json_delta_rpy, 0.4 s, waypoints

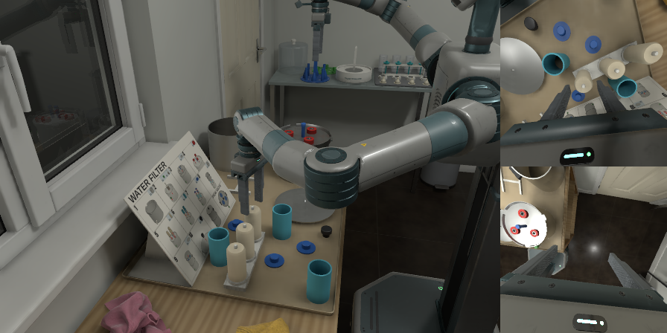R 525 -470 405, 0 0 -100, 0 -100 0, 128. L 619 279 141, 0 0 -100, 30 96 0, 66. Base. Camera 362 1202 790, 24 -84 -48, -97 -25 -3

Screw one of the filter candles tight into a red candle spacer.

{"right": {"position": {"x": -0.1, "y": 0.0, "z": -0.3}}, "left": {"position": {"x": -0.1, "y": 0.1, "z": -41.1}, "rotation": {"roll": 0.0, "pitch": 0.0, "yaw": 0.4}}}
